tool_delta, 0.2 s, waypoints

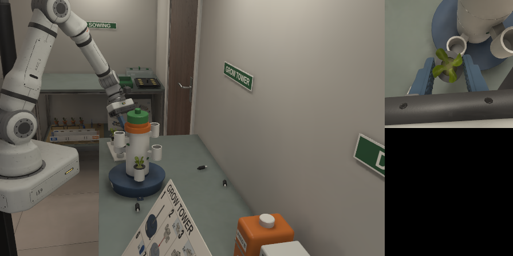R -226 515 1301, 45 83 -33, -59 1 -81, 37. Base. Camera 1509, 2 36 93, 100 -6 0

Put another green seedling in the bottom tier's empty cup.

R506503505500500500499
